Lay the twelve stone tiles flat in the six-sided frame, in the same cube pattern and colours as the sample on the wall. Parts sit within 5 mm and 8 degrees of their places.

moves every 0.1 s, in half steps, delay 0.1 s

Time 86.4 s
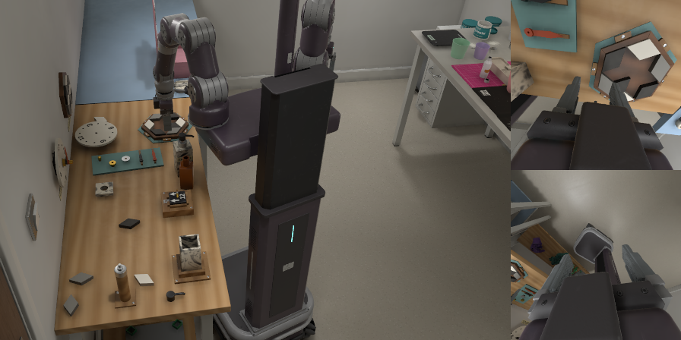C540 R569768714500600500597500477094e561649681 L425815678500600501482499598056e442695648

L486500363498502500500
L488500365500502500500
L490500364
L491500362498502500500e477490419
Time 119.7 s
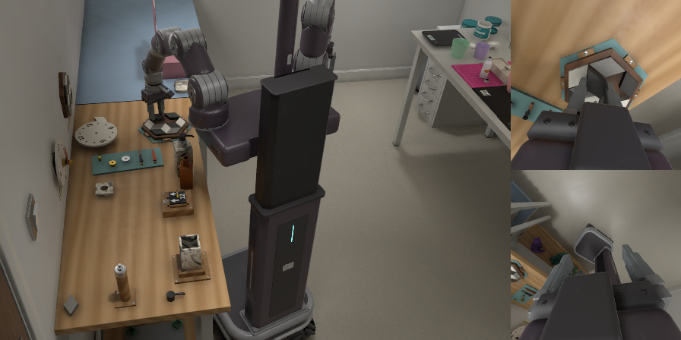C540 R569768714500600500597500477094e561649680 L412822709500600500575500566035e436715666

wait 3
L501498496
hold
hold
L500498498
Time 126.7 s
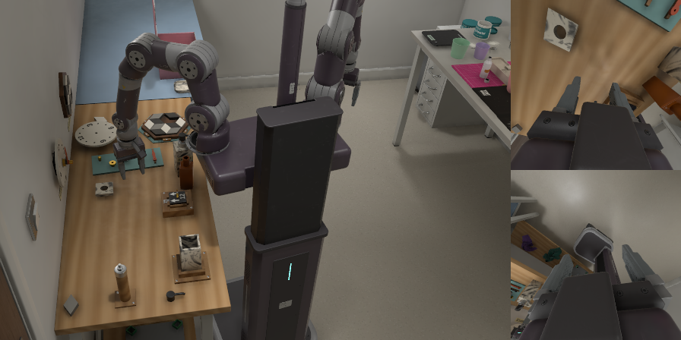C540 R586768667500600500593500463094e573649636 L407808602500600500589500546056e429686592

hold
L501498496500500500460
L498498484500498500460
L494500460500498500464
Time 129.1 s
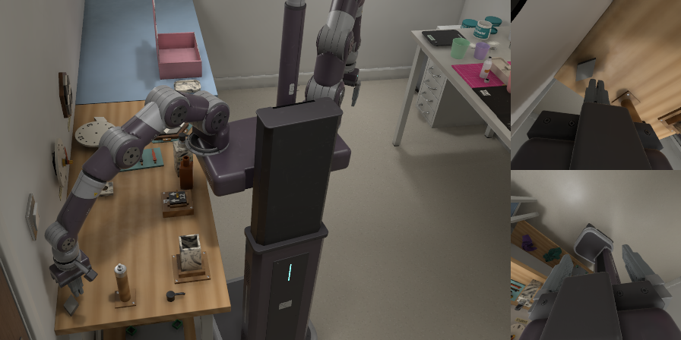C540 R586767667500600500593500463094e573649636 L386821485501600501571499570003e422719521

L501508498
L500502500
hold
L500498502
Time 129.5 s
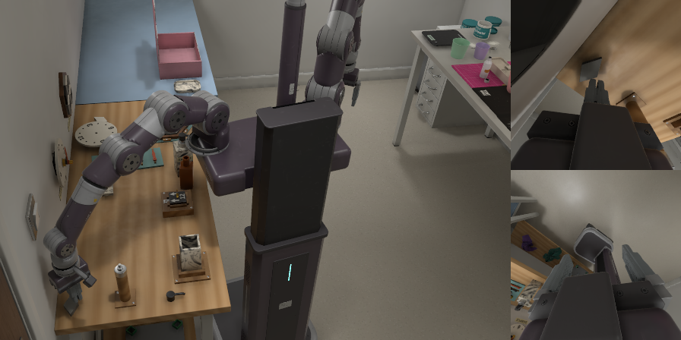C540 R586767667500600500593500463094e573649636 L385823484500600500570499571003e422721521

hold
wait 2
L501498504
L501496506
hold
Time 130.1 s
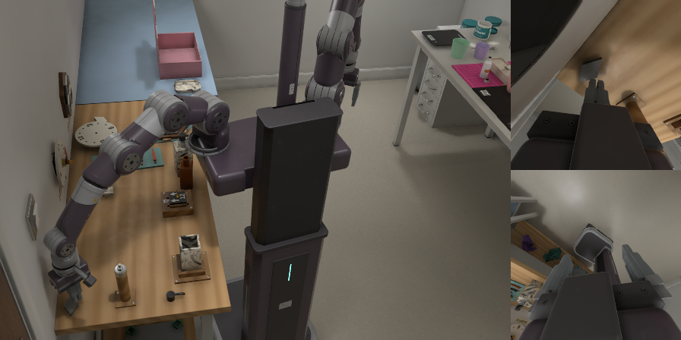C540 R586767667500600500593500463094e573649636 L385823484500600500570500571003e422720521

hold
L502500501
hold
hold
hold
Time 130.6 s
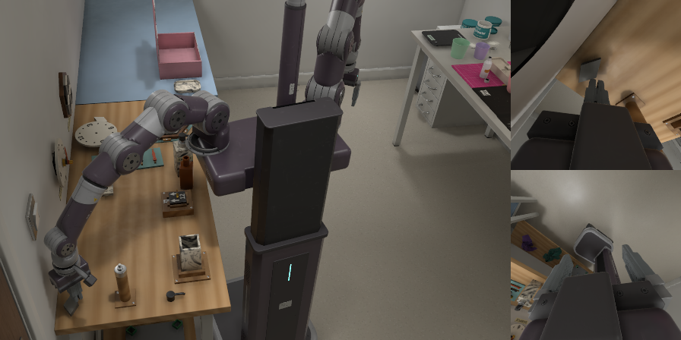C540 R586767667500600500593500463094e573649636 L385823484500600500570500571003e422720521

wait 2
L499508502500504500500
L497520505498508500500
L497526505
L499528502
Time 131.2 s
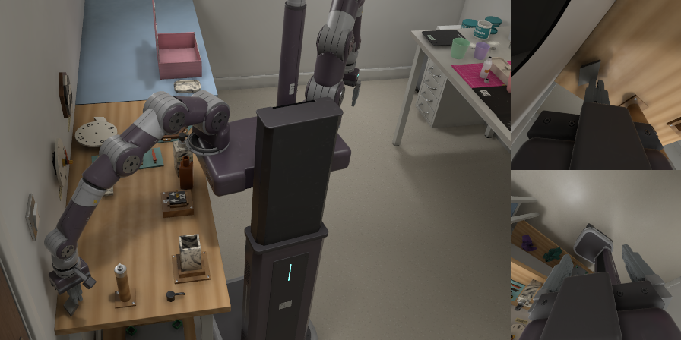C540 R586767667500600500593500463094e573649636 L385827485500600500573500568003e422724521

L500522500
L500516502
hold
hold
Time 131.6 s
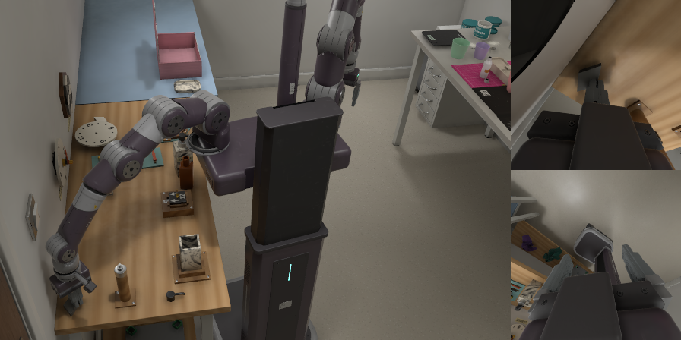C540 R586768667500600500593500463094e573649636 L385830485500600499573501568003e421727521

L505506503
L511506503
L520506505502500500500
L529506507
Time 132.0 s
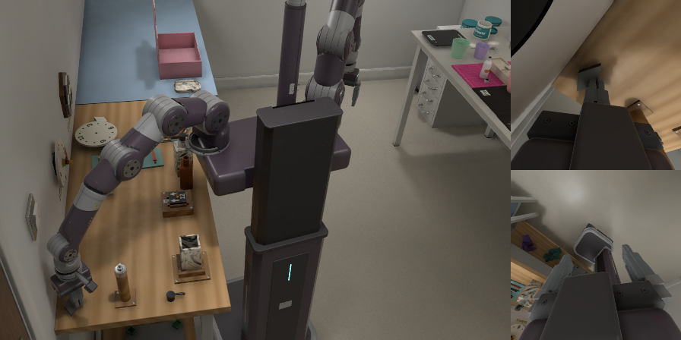C540 R586768667500600500593500463094e573649636 L386830485499600500573501568003e422725521

L528506505
L527506508
L520506507
L516504506501500498517
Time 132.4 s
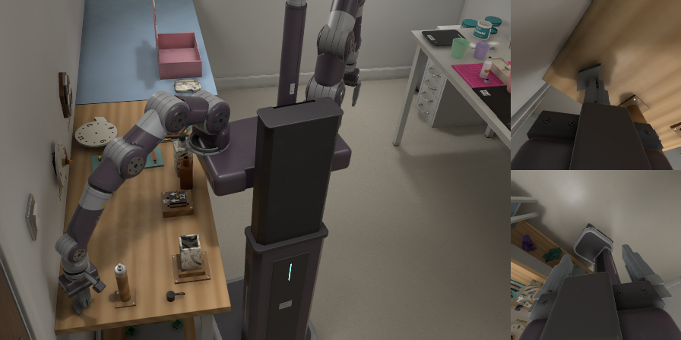C540 R586768667500600500593500463094e573649636 L391830485499600499573501568003e424723520

L512498505
L503488503500500498540
L483476498500500500536
L468470498
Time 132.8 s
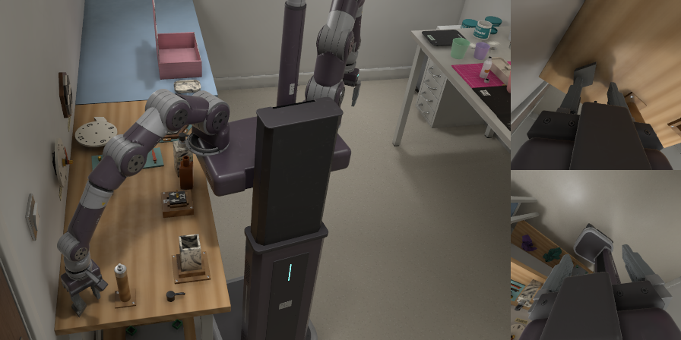C540 R586767667500600500593500463094e573649635 L390828485500600500573501568056e424721521

L477480500
hold
hold
hold
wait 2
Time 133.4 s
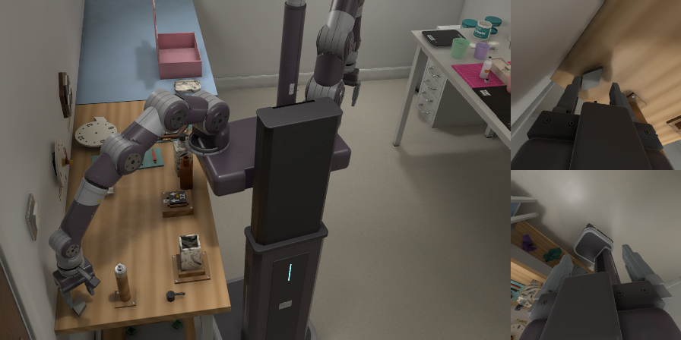C540 R586767667500600500593500463094e573649636 L387825485500600500573500568056e423720521

hold
L498504499500500500491
L495510495
L495518495
L495520495
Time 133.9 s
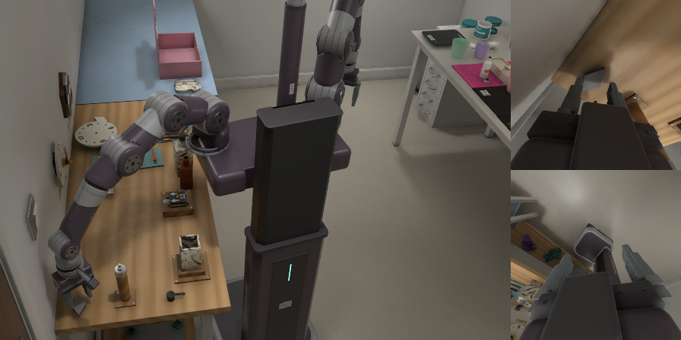C540 R586767667500600500593500463094e573649636 L387827484500600500573500568047e422724521

L497516497
L500510500
hold
L500500502
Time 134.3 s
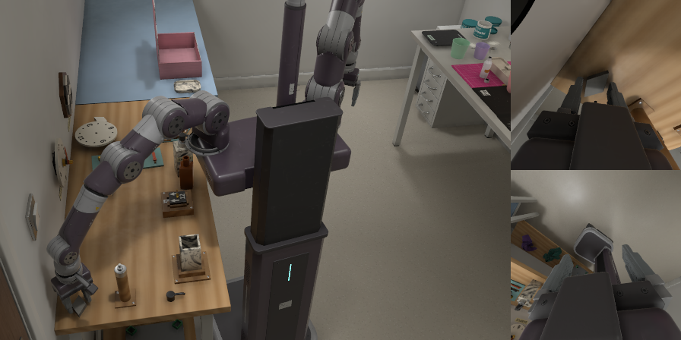C540 R586767667500600500593500463094e573649636 L386831483500600500573500568047e422727520

hold
hold
L500498502500502500480
hold
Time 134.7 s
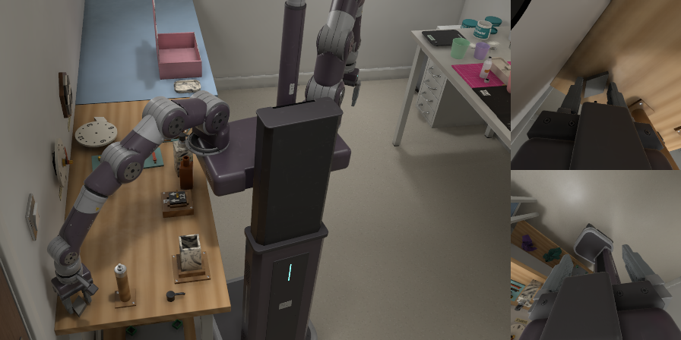C540 R586767667500600500593500463094e573649636 L386831483500600500573500568037e422727520

hold
hold
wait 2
L502486501e503496505
L501472504
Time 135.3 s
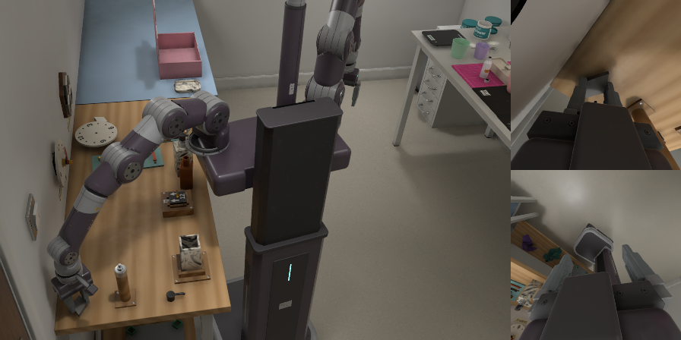C540 R586767667500600500593500463094e573649636 L386830484500600500574500568035e423727521

L502454510
L506442523
L510432547500502500500
L517432574500506500500
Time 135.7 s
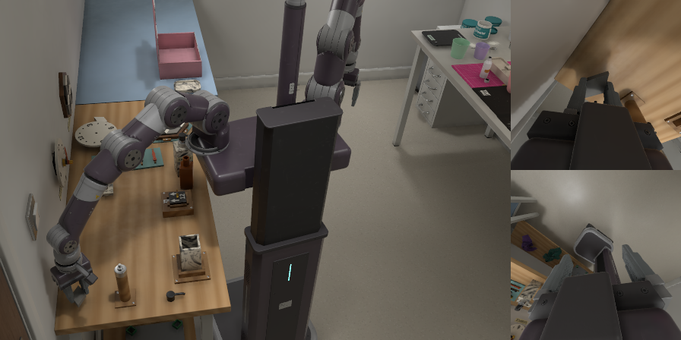C540 R586767667500600500593500463094e573649636 L387819488499600499574501567035e423714524

L523438604501506498500
L527452623501506498500
L529470631502508500500
L530486635502508500500
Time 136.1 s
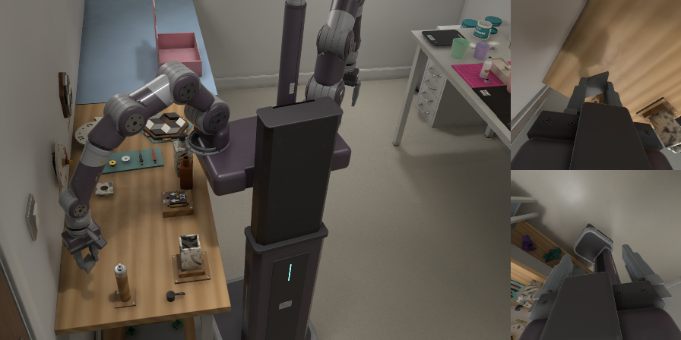C540 R586768667500600500593500463094e573649636 L392809512499600499577502564035e426695538

L530496635503508497500
L530500633503508497500
L529500629502508500500
L529498623502508500500
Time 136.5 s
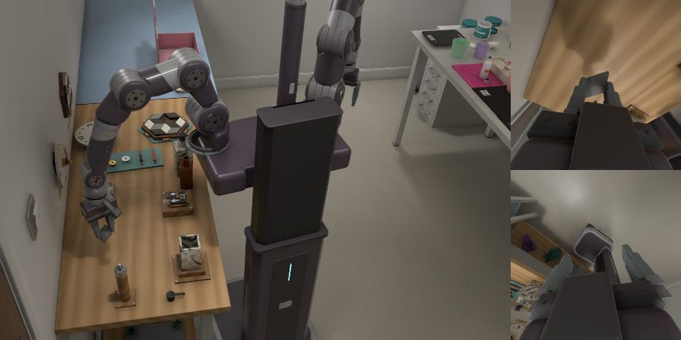C540 R586768667500600500593500463094e573649636 L398808540500600499581501559035e426688553

L524498603502506500500
L518500578502504500500
L512500546502504500500
L506498523
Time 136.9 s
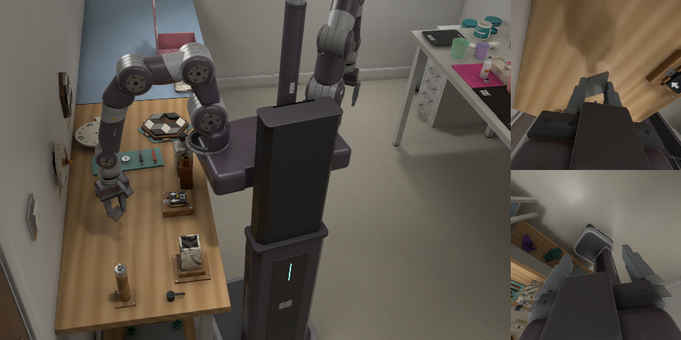C540 R586768667500600500593500463094e573649636 L402808557500600499583501556035e427686563

hold
L503500503
hold
hold
hold
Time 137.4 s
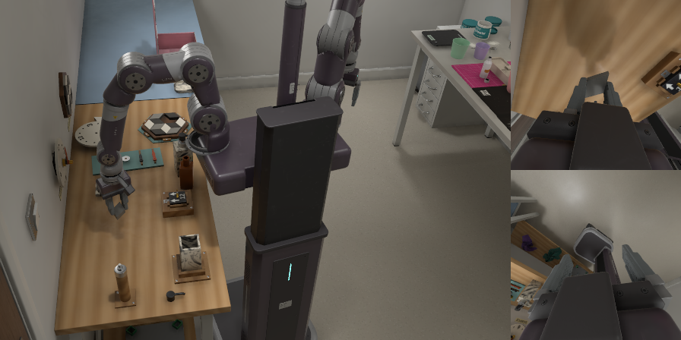C540 R586768667500600500593500463094e573649636 L402808559500600500583500556035e427686564

hold
L500500498
hold
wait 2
B503500499
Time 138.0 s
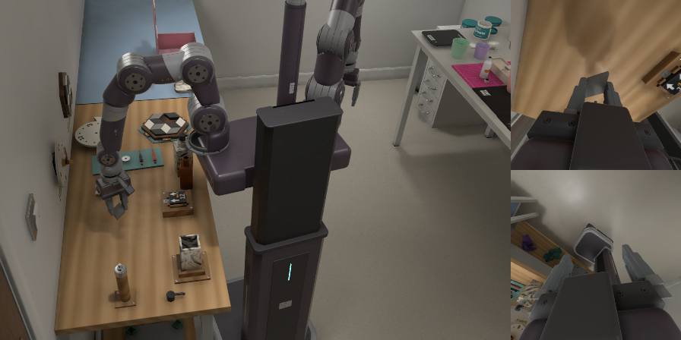C540 R586768667500600500593500463094e573649636 L402809558500600500583500556035e427686564

B512500495
B525499490
B538498485
B549497481
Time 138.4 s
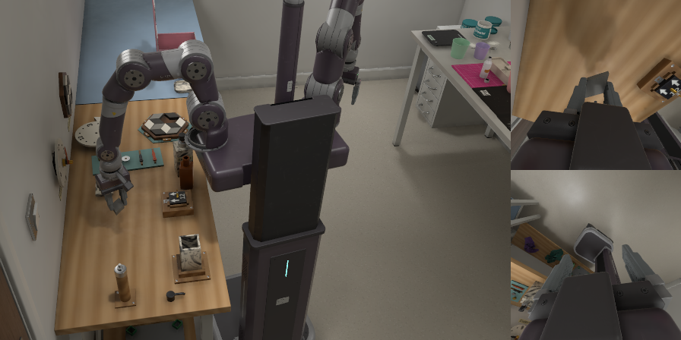C540 R586767673500600500592500460094e572649644 L399809570500600500585500553035e423686576

B557497478
L500498502 B561497477
B563497476
B562497476
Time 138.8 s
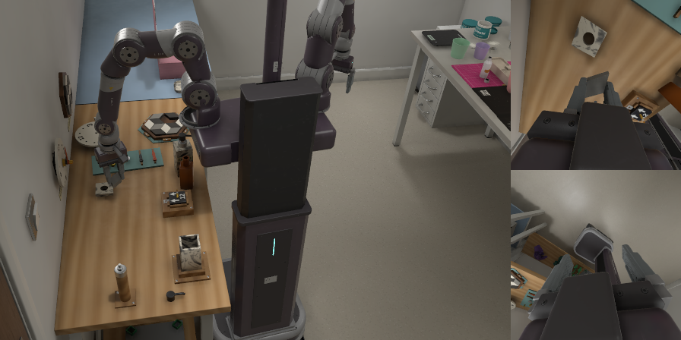C540 R584768695500600500589500454094e569649665 L391809604500600500588500548035e416686607

B557497477
B550497480
B542497483
B530498488
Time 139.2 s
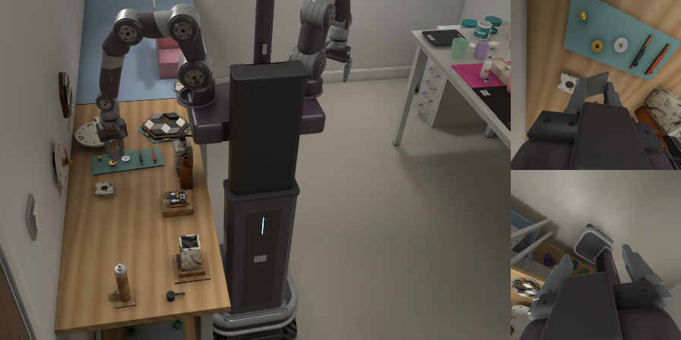C540 R585768713500600499586500449094e568649683 L386809634500600499591500542035e411686635

B517499494
hold
hold
hold
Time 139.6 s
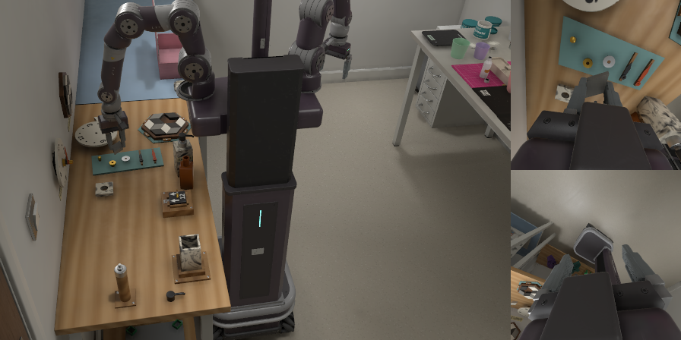C540 R585768715500600500585500448094e567649686 L386808639500600500591500541035e411686640

hold
hold
hold
hold
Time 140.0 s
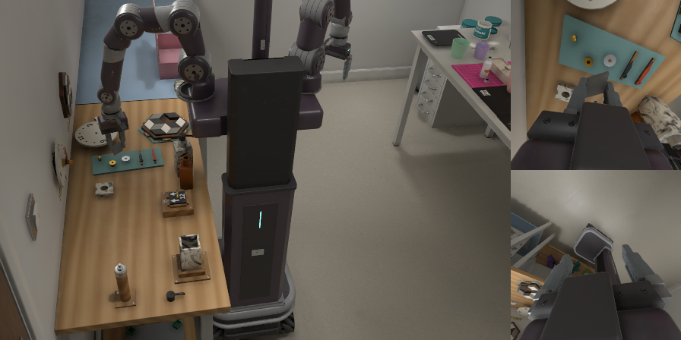C540 R585768716500600500585500448094e567649687 L386809639500600500591500541035e411686640

hold
hold
hold
L503498505500502500500
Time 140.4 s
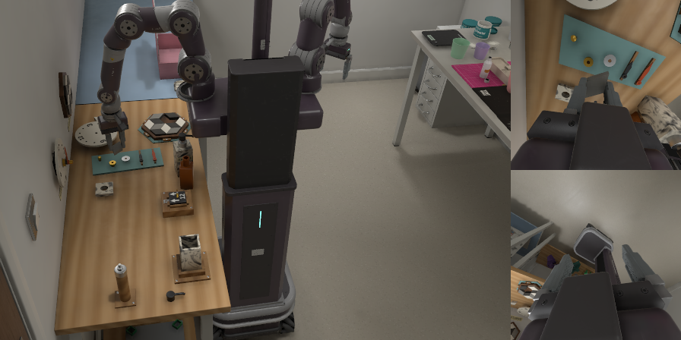C540 R585768715500600500585500448094e567649687 L386809639500600500591500541035e411686640

L508498515500504500500
L522498538500510500500
L536500561500518500500
L550500588500526500500
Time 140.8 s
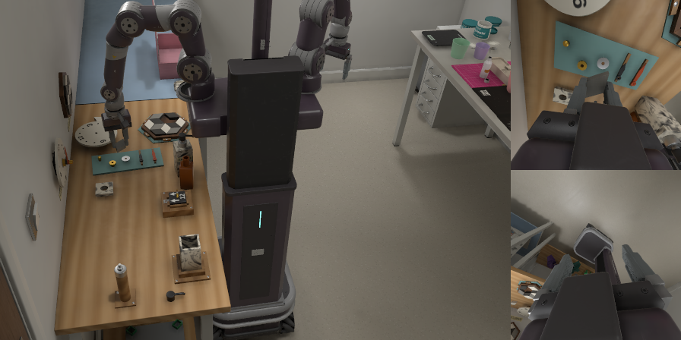C540 R585768715500600500585500448094e567649687 L389808645500600499593500536035e412686643

L561498608502532500500
L568498619502536500500
L571500622504536499500
L573504624503536497500
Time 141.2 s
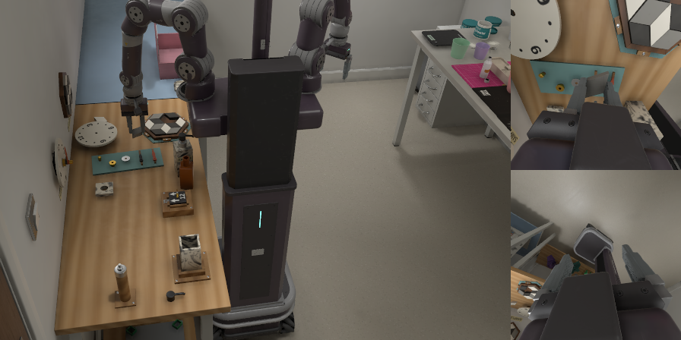C540 R585768716500600500585500448094e567649687 L404809671499600499600501509035e420684663

L571510622503538497500
L569518623504538499500
Re500498500 L568526621502536500500e554534575
L561532608502532500500
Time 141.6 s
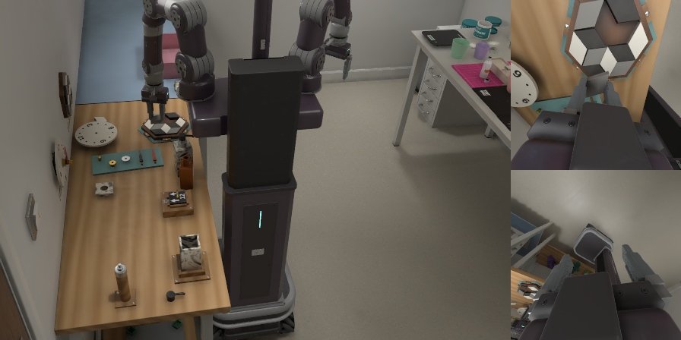C540 R585768716500600500585500448094e567649687 L419813697499600499598501482035e431689681

L552534590503526497500
L536532561503518497500
L521530534504510499500
L508522515502504500500
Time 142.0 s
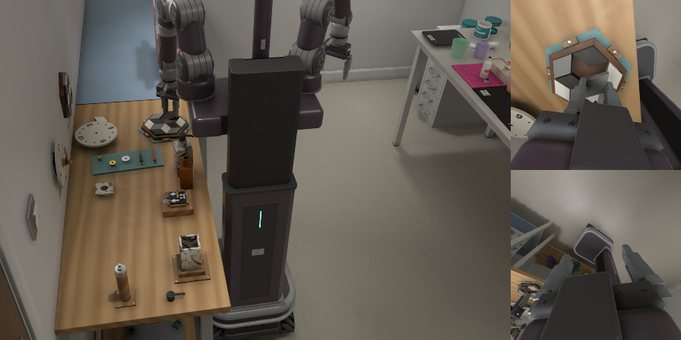C540 R585768716500600500585500448094e567649687 L427820711500600500595500468035e436697691

L503514503
L500506500
hold
hold
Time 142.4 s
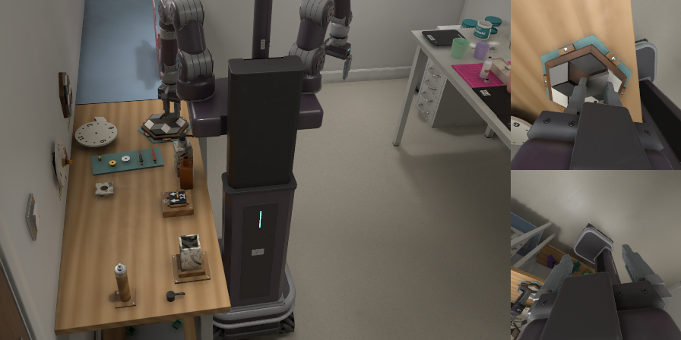C540 R585768716500600500585500448094e567649687 L427822712500600500595500468035e436699692

hold
hold
hold
L499498496
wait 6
L500502498
L500506498502500501500
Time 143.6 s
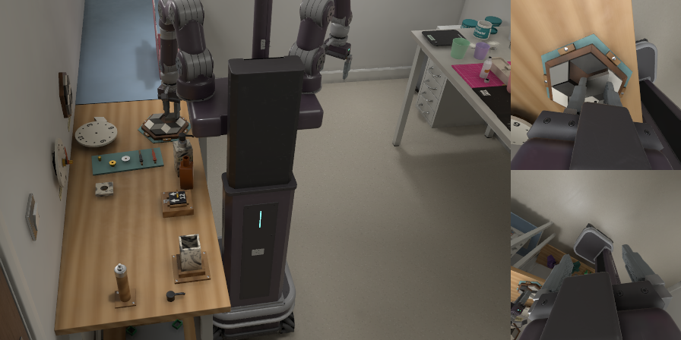C540 R585768716500600500585500448094e567649687 L427822712500600500595500468035e436699692

L500508498
L500510498
L500510498
L500510498
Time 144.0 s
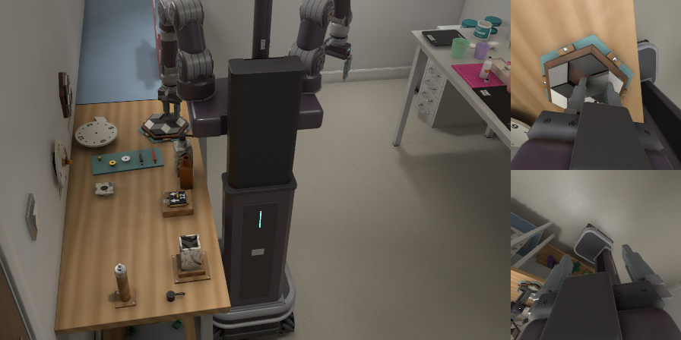C540 R585768716500600500585500448094e567649687 L427824712499600501595501468035e436701692

L501508498
L501506498
hold
L500500498
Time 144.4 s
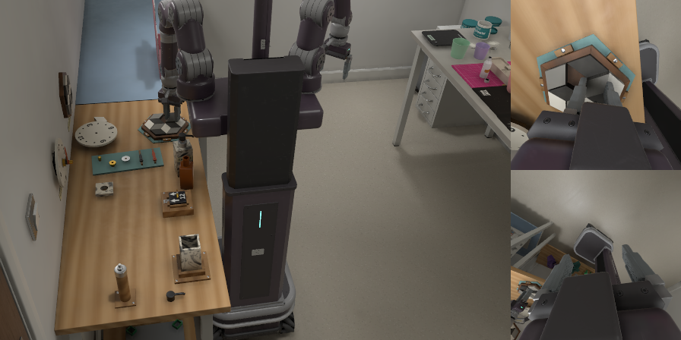C540 R585768716500600500585500448094e567649687 L427826712499600501595501468035e435702693

L500500498500500500510
L500500498500500500508
hold
hold
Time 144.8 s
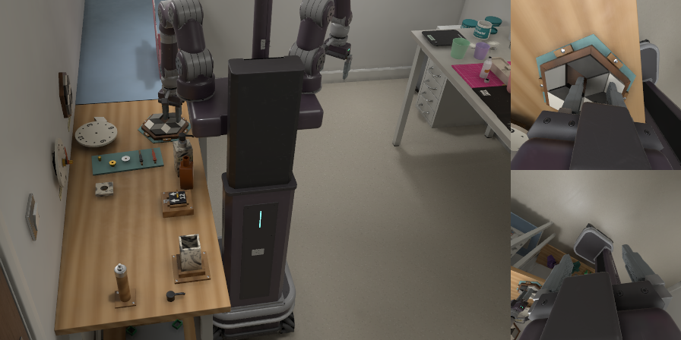C540 R585768716500600500585500448094e567649687 L427827712499600501595501468043e435702693

hold
hold
L501488498
L500478498500500498500
L496466499500498498500
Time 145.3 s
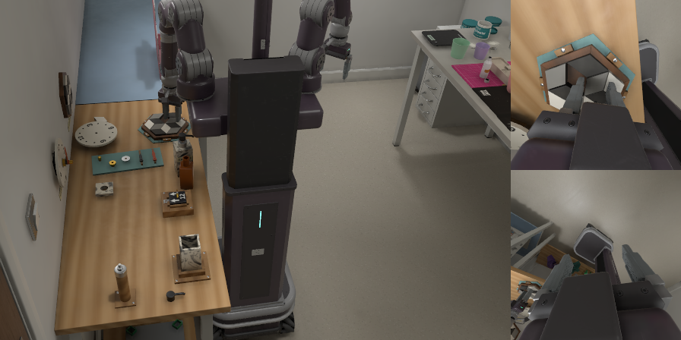C540 R585768716500600500585500448094e567649687 L427824712500600501595500468043e435700692

L487460497500496500513
L467462498500488500500
L442470498500478500500
L413484498500468500500
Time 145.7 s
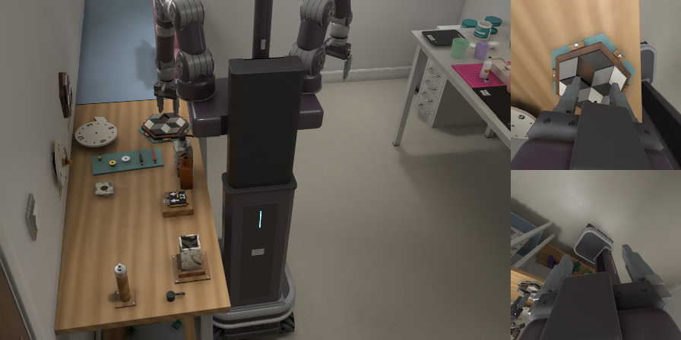C540 R585768716500600500585500448094e567649687 L420817712500600501597500476056e432695689

L390496497500460500500
L373500497498456500500
L367500497498454500500
L367498497500452502500
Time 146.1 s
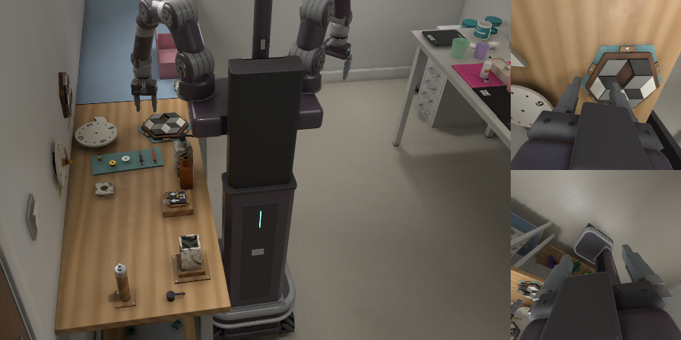C540 R585768716500600500585500448094e568649687 L394816712501600500600499508056e417699686

L367498497500452502500
L369504497499452502500
L373510497499454502500
L390514497499460502500
